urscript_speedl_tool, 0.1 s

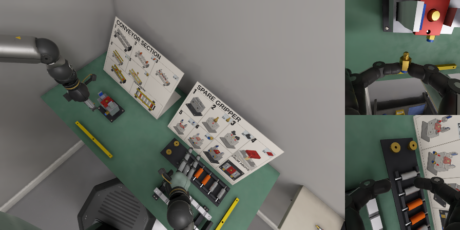R 93 766 76, 4 76 64, 68 -49 54, 30, tips 0 -24 129, 23 102 129, 0 23 131, -23 103 129. L -292 785 342, 16 98 -15, 73 -22 -65, 7, tips 0 16 129, 23 -93 137, 0 -9 131, -23 -87 140. Base. Camera 888, 10 92 37, 99 -11 0

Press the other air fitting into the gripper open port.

speedl(in_tool([0.000, 0.000, 0.000, 0.00, 0.00, 0.00]), a=5) # right
rq_move(195) # right
set_thumb([0.000, 0.000, 0.000]) # right
set_index([0.000, 0.000, 0.000]) # right
set_middle([0.000, 0.000, 0.000]) # right
set_ring([0.000, 0.000, 0.000]) # right
speedl(in_tool([0.008, -0.010, 0.027, 0.00, 0.00, 0.00]), a=5) # left
rq_move(255) # left
set_thumb([0.000, -0.010, -0.005]) # left
set_index([0.000, 0.000, 0.000]) # left
set_middle([0.000, 0.010, -0.005]) # left
set_ring([0.000, 0.000, 0.000]) # left
set_base([0.000, 0.000, 0.00])
